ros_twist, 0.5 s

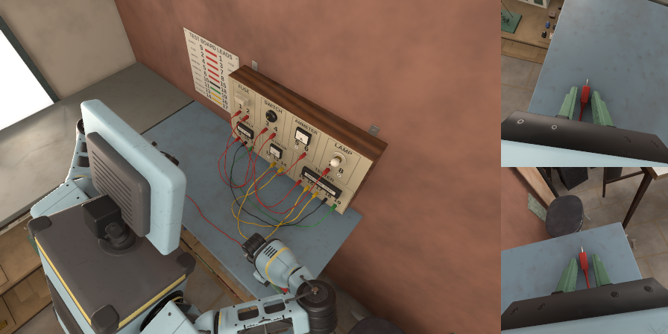R 376 -334 16, 0 -65 -76, -100 1 -1, 28. L 384 402 16, 0 56 -83, 100 0 0, 27. Base. Camera 113 -419 1099, 44 40 -81, 68 -74 0

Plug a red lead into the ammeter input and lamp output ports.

right_twist: {linear: {x: -0.001, y: 0.001, z: 0.004}, angular: {x: 0.00, y: -0.01, z: 0.00}}
right_gripper: {position: 0.000}
left_twist: {linear: {x: 0.000, y: -0.001, z: 0.004}, angular: {x: 0.01, y: 0.00, z: 0.00}}
left_gripper: {position: 0.000}
cmd_vel: {linear: {x: 0.000, y: 0.000}, angular: {z: 0.000}}
